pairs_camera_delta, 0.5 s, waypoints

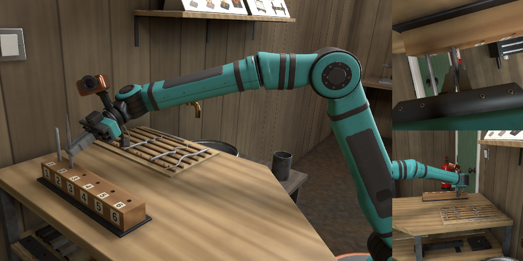R -319 50 827, -60 60 -53, 77 24 -59, 8. Base. Camera 1282, 4 -94 -33

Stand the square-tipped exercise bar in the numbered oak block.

position x=-1 y=+15 z=+5 rotation rx=-0.2 ry=+0.4 rz=-0.1 grip=-8 | base forward=+1 left=-1 turn_left=+0.1
